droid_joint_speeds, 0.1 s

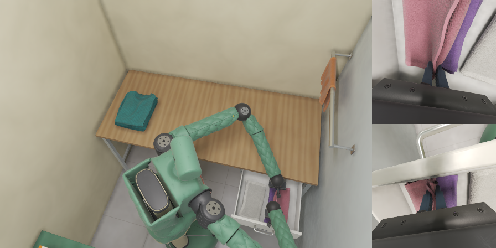R joints 71 76 -108 132 50 -74 24, 479 -409 727, 9 -18 -98, -67 72 -19, 9. L joints 91 -3 -122 94 73 -56 147, 645 -259 728, 21 -8 -98, -64 74 -19, 9. Torso joints 664. Base. Camera -106 -579 2698, 21 50 -84, 85 -52 -10

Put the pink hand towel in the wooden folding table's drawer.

[-0.04, -0.02, -0.01, 0.03, -0.10, -0.03, 0.11, 0.95, -0.01, 0.02, -0.01, 0.05, -0.08, 0.02, 0.08, 0.96, 0.000, 0.000, 0.000, 0.00]
